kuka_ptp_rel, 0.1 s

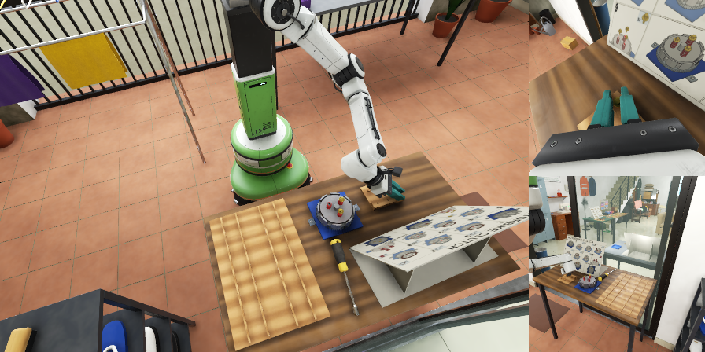R joints -95 45 110 98 11 -73 93, 738 315 35, 41 69 -60, 86 -52 0, 17. Torso joints 588. Base. Camera 1072 -222 884, -55 10 -83, 28 96 -7

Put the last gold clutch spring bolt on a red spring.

PTP_REL {A1 -0.08, A2 0.13, A3 0.14, A4 0.04, A5 -0.05, A6 0.21, A7 0.03}
GRIP(10.0)
